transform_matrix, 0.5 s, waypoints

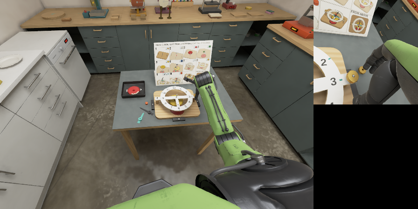R 546 -412 105, -1 0 -100, 59 -80 0, 57, tips 15 11 125, 21 83 126, 4 83 125, -12 83 122. Base. Camera 122 -20 669, 59 -17 -79, -27 -96 0
matrix: 0.805 0.593 -0.006 0.546 0.593 -0.805 0.000 -0.412 -0.005 -0.003 -1.000 0.105; gripper: 0.057; thumb: 0.015 0.011 0.125; index: 0.021 0.083 0.126; middle: 0.004 0.083 0.125; ring: -0.012 0.083 0.122
base: 0.000 0.000 0.000

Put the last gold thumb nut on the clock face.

matrix: 0.804 0.594 -0.006 0.545 0.594 -0.805 0.001 -0.412 -0.004 -0.005 -1.000 0.105; index: 0.021 0.083 0.125; middle: 0.004 0.083 0.126; ring: -0.013 0.083 0.122
base: 0.000 0.000 -0.063
